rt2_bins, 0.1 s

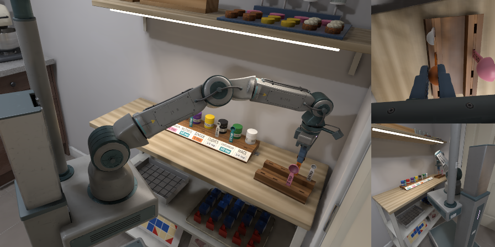R 697 -271 950, 0 -1 -100, -95 -32 0, 13. Base. Camera -134 -684 1544, 50 71 -50, 84 -55 6

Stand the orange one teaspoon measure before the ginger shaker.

0 126 131 134 128 128 128 255 128 128 128
